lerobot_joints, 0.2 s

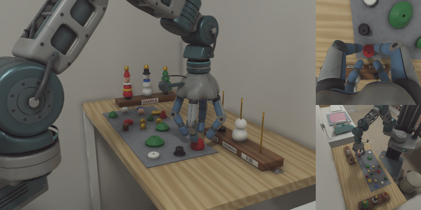R joints 92 -70 34 89 0 57 -27, 458 -329 52, 0 0 -100, 100 10 0, 46, tips 0 -32 158, 33 0 158, 0 33 158, -32 0 158. Torso joints 509. Camera -289 -586 370, 85 43 -30, 44 -90 -2
{"j1.pos": 92.0, "j2.pos": -70.0, "j3.pos": 33.7, "j4.pos": 89.3, "j5.pos": 0.0, "j6.pos": 57.0, "j7.pos": -27.4, "grip.pos": 29, "thumb_x.pos": 0.0, "thumb_y.pos": -32.2, "thumb_z.pos": 157.5, "index_x.pos": 32.6, "index_y.pos": 0.0, "index_z.pos": 157.8, "middle_x.pos": 0.0, "middle_y.pos": 32.6, "middle_z.pos": 157.7, "ring_x.pos": -31.9, "ring_y.pos": 0.0, "ring_z.pos": 157.9, "t1.pos": 508.8}

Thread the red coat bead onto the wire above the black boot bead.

{"j1.pos": 92.1, "j2.pos": -70.1, "j3.pos": 33.9, "j4.pos": 89.6, "j5.pos": 0.0, "j6.pos": 56.4, "j7.pos": -27.4, "grip.pos": 29, "thumb_x.pos": 0.0, "thumb_y.pos": -33.0, "thumb_z.pos": 158.2, "index_x.pos": 32.7, "index_y.pos": 0.0, "index_z.pos": 157.7, "middle_x.pos": 0.0, "middle_y.pos": 32.7, "middle_z.pos": 157.7, "ring_x.pos": -32.0, "ring_y.pos": 0.0, "ring_z.pos": 157.8, "t1.pos": 508.8}
